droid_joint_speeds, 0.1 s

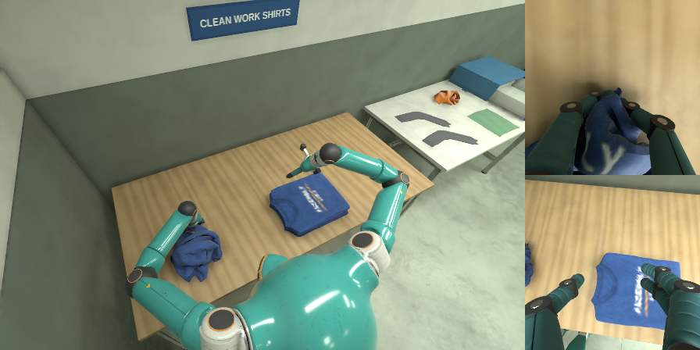R joints 64 80 -23 125 82 -92 138, 457 -270 307, 50 9 -86, 18 -98 1, 80, tips 0 -49 146, 12 48 147, -12 48 147. L joints 68 49 -61 85 -116 76 -41, 562 203 22, 22 -1 -98, -1 -100 1, 4, tips 0 12 145, 12 -5 147, -12 -11 144. Torso joints 476. Base. Camera -76 219 1099, 56 -33 -76, -47 -88 4

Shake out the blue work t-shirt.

[-0.09, 0.06, 0.09, 0.04, 0.01, 0.14, -0.12, 0.36, 0.000, 0.000, 0.000, 0.000, 0.000, 0.000, 0.000, 0.000, 0.000, 0.10, 0.14, 0.06, 0.25, 0.06, 0.16, 0.11, 1.00, 0.000, 0.000, 0.000, 0.000, 0.000, 0.000, 0.000, 0.000, 0.000, 0.000, 0.000, 0.000, 0.00]
